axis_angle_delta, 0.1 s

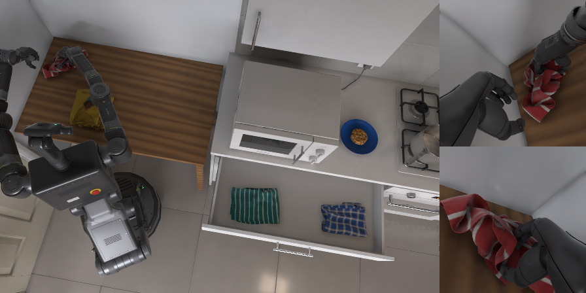R 794 -83 816, 13 7 -99, 87 47 15, 37, tips 15 21 124, 24 73 125, 6 73 125, -10 40 66, -22 39 59. L 744 58 948, 0 0 -100, -91 42 0, 35, tips 15 -22 124, 21 -72 126, 4 -72 125, -13 -72 121, -28 -74 109. Base. Camera -524 -402 2441, 29 -17 -94, -39 -92 5

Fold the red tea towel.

right position: 0.0 0.0 -1.1; rotation: 0.13 -0.77 -0.63 0.2; gripper: 3.7; thumb: 0.0 0.0 0.0; index: 0.0 0.0 0.0; middle: 0.0 0.0 0.0; ring: 0.0 0.0 0.0; little: 0.0 0.0 0.0
left position: 0.0 0.0 0.0; thumb: 0.0 0.0 0.0; index: 0.1 0.0 -0.1; middle: 0.0 0.0 0.0; ring: 0.0 0.0 0.0
base: 0.0 0.0 0.0
